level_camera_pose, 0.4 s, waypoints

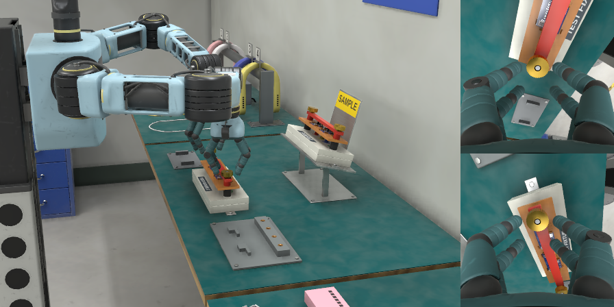R -9 532 1503, 0 100 0, -100 0 5, 38, tips 19 -27 131, 19 28 131, -19 26 131, -19 -26 131. L -65 532 1685, 0 100 0, -84 0 -54, 38, tips 19 27 131, 19 -27 131, -19 -26 131, -19 26 131. Base. Camera 1436, 0 31 95, 100 0 0
R498633626500600500400500505038t500500500i500500500m500500500r500500500 L484633671500600500416500446038t500500500i500500500m500500500r500500500 B500500500

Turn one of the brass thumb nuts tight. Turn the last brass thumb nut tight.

R494633624500600500445500416038m500501500 L482633667500600500505500400038i500499500m500499500r500501500
